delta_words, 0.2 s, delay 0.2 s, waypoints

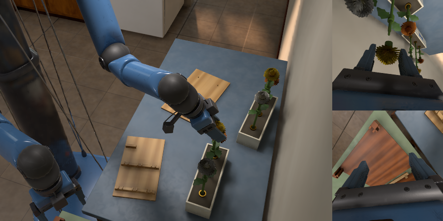R -278 838 388, 5 100 -5, 80 -1 61, 94. L 142 738 586, 57 82 10, -18 0 98, 53. Base. Camera 1048, 0 75 66, 100 0 0

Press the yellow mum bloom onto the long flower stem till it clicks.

R right 1 near 1 L down 17 near 1 tipaway 0 close 7 B500500500
